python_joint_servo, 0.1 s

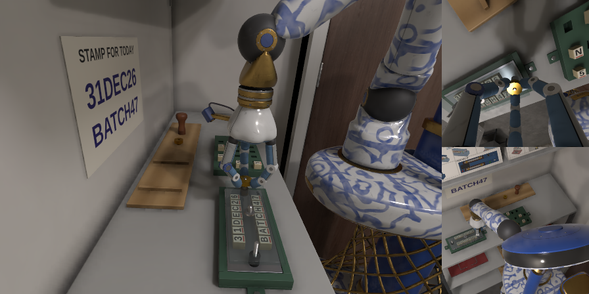R joints -70 28 -53 111 28 53 151, 428 195 58, 0 0 -100, -84 -54 0, 19, tips 0 -18 145, 15 9 146, -15 8 145. Torso joints 479. Base. Camera 492 611 307, -3 -91 -40, -100 0 5
arm.servo_j([-1.223, 0.497, -0.916, 1.946, 0.491, 0.933, 2.638])
arm.gripper.move(0.019)
arm.move_thumb(0.000, -0.018, 0.145)
arm.move_index(0.015, 0.009, 0.146)
arm.move_middle(-0.015, 0.008, 0.145)
torso.move(0.479)
base.move(0.000, 0.000, 0.000)

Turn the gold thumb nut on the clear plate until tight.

arm.servo_j([-1.245, 0.503, -0.943, 1.950, 0.506, 0.932, 2.735])
arm.gripper.move(0.013)
arm.move_thumb(0.000, -0.019, 0.145)
arm.move_index(0.015, 0.010, 0.146)
arm.move_middle(-0.016, 0.008, 0.145)
